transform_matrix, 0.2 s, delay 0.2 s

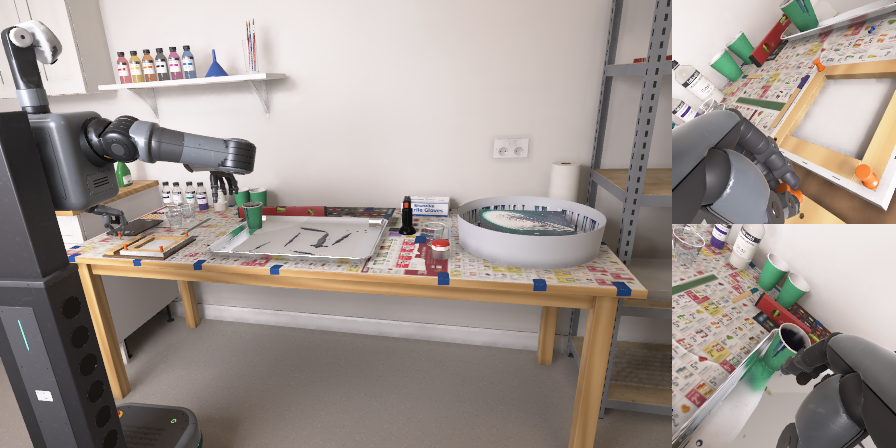R 537 -239 224, 0 2 -100, 100 2 0, 96, tips 17 -13 122, 29 104 124, 6 107 125, -18 107 121. L 504 223 82, 7 -3 -100, -82 57 -7, 3, tips 16 -38 122, 24 -57 125, 6 -58 125, -13 -42 57. Base. Camera -929 -974 603, 93 19 -31, 18 -98 -6
right matrix: -0.016 1.000 -0.002 0.537 1.000 0.016 0.024 -0.239 0.024 -0.002 -1.000 0.224; gripper: 0.096; thumb: 0.017 -0.013 0.122; index: 0.029 0.104 0.124; middle: 0.006 0.107 0.125; ring: -0.018 0.107 0.121
left matrix: -0.574 -0.816 0.067 0.504 -0.819 0.573 -0.032 0.223 -0.012 -0.073 -0.997 0.082; gripper: 0.003; thumb: 0.016 -0.038 0.122; index: 0.024 -0.057 0.125; middle: 0.006 -0.058 0.125; ring: -0.013 -0.042 0.057
base: 0.000 0.000 0.000

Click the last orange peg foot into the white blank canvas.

right matrix: -0.016 1.000 -0.003 0.537 1.000 0.016 0.024 -0.239 0.024 -0.003 -1.000 0.224; index: 0.029 0.106 0.124
left matrix: -0.574 -0.816 0.066 0.593 -0.819 0.573 -0.033 0.177 -0.011 -0.073 -0.997 0.083; gripper: 0.000; thumb: 0.024 -0.082 0.093; index: 0.022 -0.030 0.110; middle: 0.006 -0.031 0.108
base: 0.000 0.000 -0.001
